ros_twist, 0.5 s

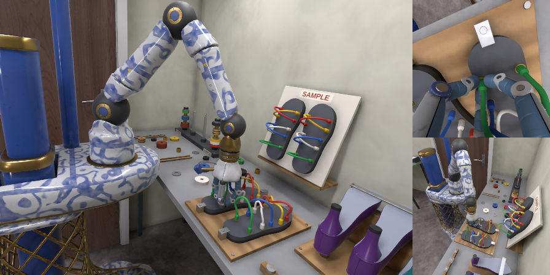R 345 -265 47, 1 0 -100, 77 64 0, 8, tips 0 -11 146, 11 6 147, -11 6 147. Base. Camera -50 -770 451, 50 82 -29, 86 -50 9

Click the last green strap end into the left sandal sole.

twist: {linear: {x: 0.008, y: 0.001, z: 0.039}, angular: {x: 0.00, y: 0.00, z: 0.00}}
gripper: {position: 0.000}
thumb: {thumb_x: 0.000, thumb_y: 0.010, thumb_z: -0.007}
index: {index_x: -0.013, index_y: -0.008, index_z: -0.010}
middle: {middle_x: 0.013, middle_y: -0.007, middle_z: -0.009}
cmd_vel: {linear: {x: 0.000, y: 0.000}, angular: {z: 0.000}}
